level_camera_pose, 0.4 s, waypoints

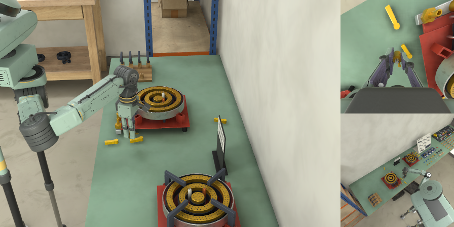R -166 938 1277, 0 100 0, 31 0 95, 18. Base. Camera 1005, -1 56 83, 100 1 0
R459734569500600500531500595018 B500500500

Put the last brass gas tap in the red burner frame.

R452724594500600500527500596000
